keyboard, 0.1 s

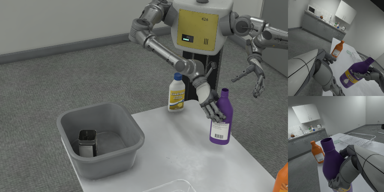R 352 978 1357, 72 66 -24, -32 0 -95, 62, tips 12 11 134, 24 89 136, 7 90 135, -11 89 131. L 467 940 1510, -70 49 -52, -64 -9 76, 104, tips 9 10 133, 25 -112 135, 6 -113 135, -11 -113 131. Camera 1200, 1 55 83, 100 -2 0

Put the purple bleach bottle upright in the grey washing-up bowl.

R> a4 r2 x15
